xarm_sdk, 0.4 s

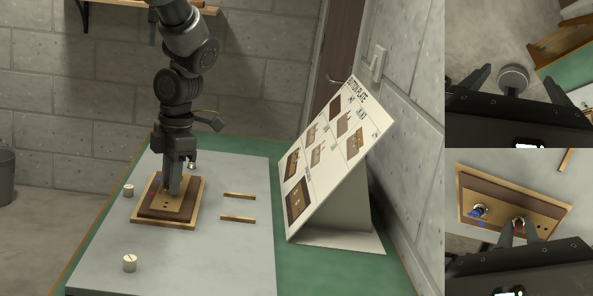R 275 -549 59, 0 0 -100, -21 -98 0, 23. L 650 55 221, 0 0 -100, 0 -100 0, 110. Base. Camera -313 -1330 498, 64 69 -34, 76 -64 11
right.set_servo_cartesian([274.6, -549.4, 59.2, 179.9, -0.1, -12.0])
right.set_gripper_position(180)
left.set_servo_cartesian([650.0, 55.0, 220.8, 179.9, -0.1, 0.0])
left.set_gripper_position(850)
base.move(0.0, 0.0, 0.0)

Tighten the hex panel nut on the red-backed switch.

right.set_servo_cartesian([275.8, -549.4, 52.9, 180.0, 0.0, -40.9])
right.set_gripper_position(103)
left.set_servo_cartesian([651.4, 53.6, 220.0, 180.0, 0.0, 0.0])
